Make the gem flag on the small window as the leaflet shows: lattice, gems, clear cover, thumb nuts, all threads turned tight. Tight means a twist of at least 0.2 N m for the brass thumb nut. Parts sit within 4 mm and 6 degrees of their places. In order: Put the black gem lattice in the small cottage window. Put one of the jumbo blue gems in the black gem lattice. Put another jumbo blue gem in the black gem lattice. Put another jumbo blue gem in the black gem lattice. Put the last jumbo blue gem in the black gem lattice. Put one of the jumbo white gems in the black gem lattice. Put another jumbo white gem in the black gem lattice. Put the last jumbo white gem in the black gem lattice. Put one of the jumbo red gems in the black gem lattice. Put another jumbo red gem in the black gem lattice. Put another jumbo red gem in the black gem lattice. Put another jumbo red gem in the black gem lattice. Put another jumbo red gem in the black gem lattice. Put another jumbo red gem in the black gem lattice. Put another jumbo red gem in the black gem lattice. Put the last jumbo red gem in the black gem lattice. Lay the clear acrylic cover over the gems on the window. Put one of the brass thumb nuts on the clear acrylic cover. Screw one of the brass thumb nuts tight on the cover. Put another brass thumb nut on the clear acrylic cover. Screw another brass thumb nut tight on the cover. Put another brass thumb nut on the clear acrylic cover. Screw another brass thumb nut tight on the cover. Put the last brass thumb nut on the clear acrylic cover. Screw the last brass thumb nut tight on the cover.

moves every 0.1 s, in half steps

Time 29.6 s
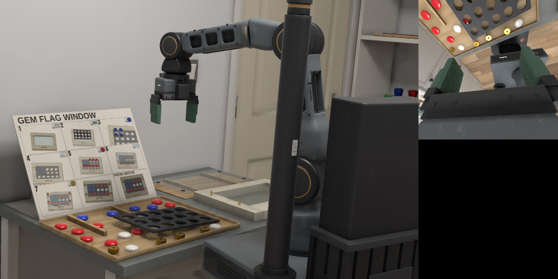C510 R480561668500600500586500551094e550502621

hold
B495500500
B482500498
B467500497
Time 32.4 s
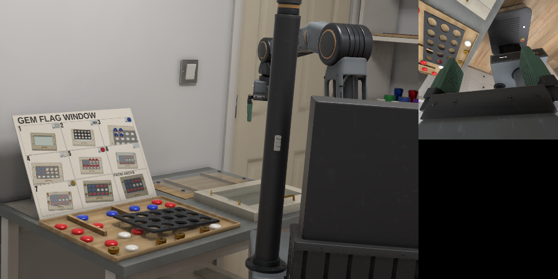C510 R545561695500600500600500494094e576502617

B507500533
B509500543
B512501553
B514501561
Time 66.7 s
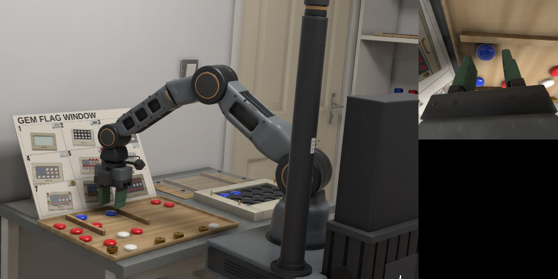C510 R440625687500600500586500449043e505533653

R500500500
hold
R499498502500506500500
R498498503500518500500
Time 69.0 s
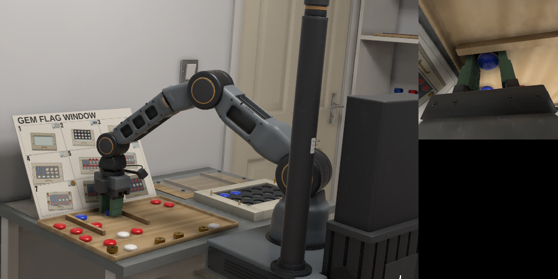C510 R439631687500600500574500433032e503536654

hold
hold
hold
R500484500
R502464501
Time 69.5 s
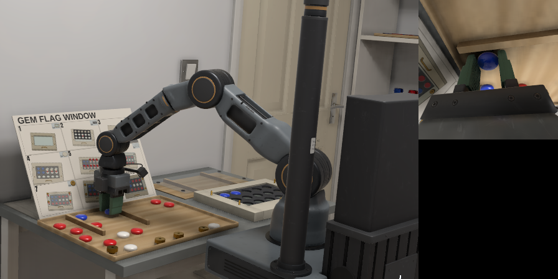C510 R439629687500600500574500433031e503536654

R511442505
R526430512
R559444527
R589468543
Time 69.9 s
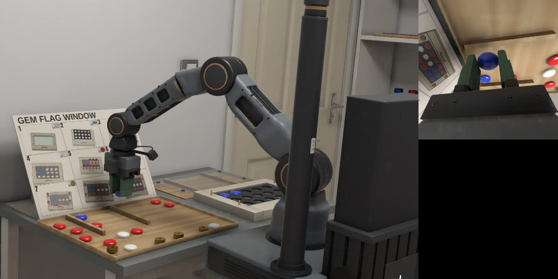C510 R448617691499600500574501433031e511527653

R610490551
R618498554
R619500555
R620500558
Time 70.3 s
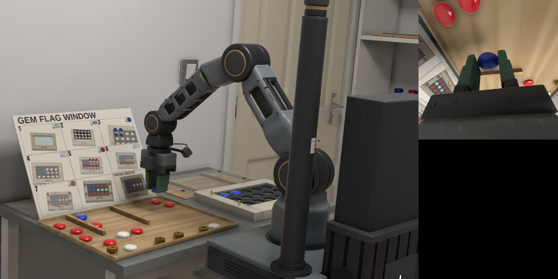C510 R473616703499600500574501433031e524519656

R618500557
R621500556
R621500556
R620500558
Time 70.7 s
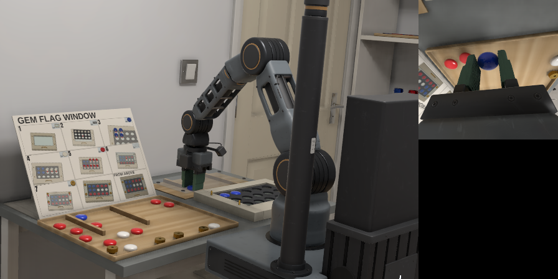C510 R499616714499600500574501433031e536514659

R618500557
R617502556
R608508550
R594516546
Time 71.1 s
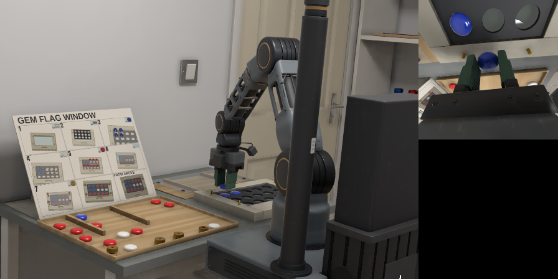C510 R524618725499600500574500433031e546513663

R566522531
R539522521
R518514509
R505504503
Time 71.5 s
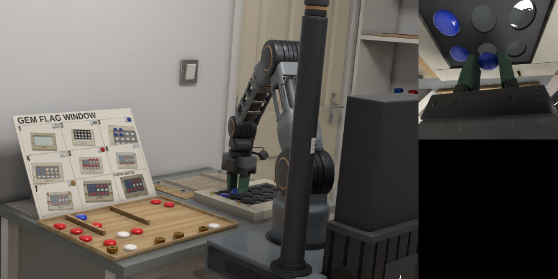C510 R531621729500600500574500433031e549515668

hold
hold
R499514502
R497528501
R497530501
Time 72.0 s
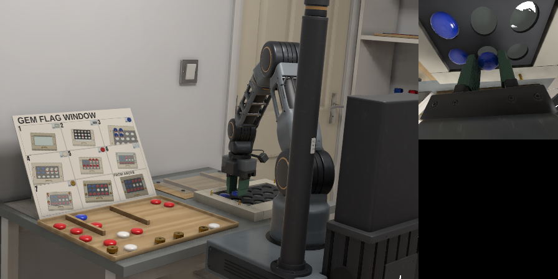C510 R531624729500600500574500433031e548516669

R497522501500500500510
R500514500499500502505
hold
R500500500500500500500
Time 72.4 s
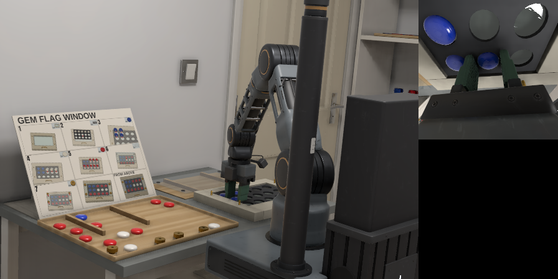C510 R531627729499600500574500433041e548518671

hold
hold
hold
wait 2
R500484500
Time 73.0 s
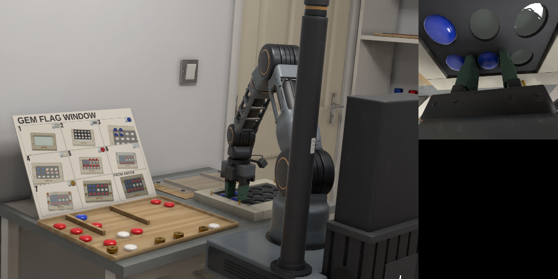C510 R530627729500600500574500433036e547518671

R497468498
R481452490500502500500
R458448477
R426464463500502500500
